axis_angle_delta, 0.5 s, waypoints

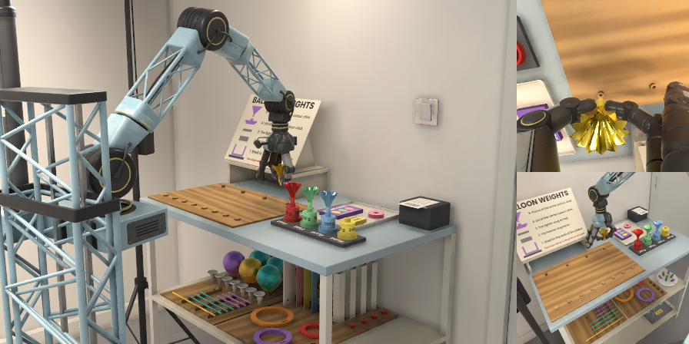R 784 -79 104, 0 0 -100, 46 89 0, 9, tips 0 -21 157, 30 105 172, 0 12 160, -30 98 175. Camera -1037 -1296 584, 79 57 -20, 58 -81 -1

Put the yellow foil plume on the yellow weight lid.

position: -5.5 -10.6 4.9; rotation: -0.02 0.01 -1.00 12.0; gripper: 0.0; thumb: 0.0 0.4 -0.1; index: 0.0 0.3 -0.2; middle: 0.0 -0.8 -0.4; ring: 0.0 -0.4 0.2
